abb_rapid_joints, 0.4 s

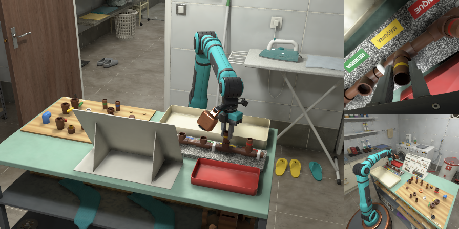R joints -54 11 85 0 83 51, 486 575 969, 0 0 -100, -5 100 0, 24. Base. Camera 1664 1472 1811, -61 -65 -46, -73 68 2
MoveAbsJ [-53.5,11.4,85.2,0.0,83.3,50.6], vmax, fine, tool0;
g_MoveTo 24.1;
Set_base [0.0,0.0,0.0];

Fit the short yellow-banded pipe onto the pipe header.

MoveAbsJ [-53.5,11.5,87.5,0.0,80.9,50.6], vmax, fine, tool0;
g_MoveTo 0.0;
Set_base [0.0,0.1,0.0];
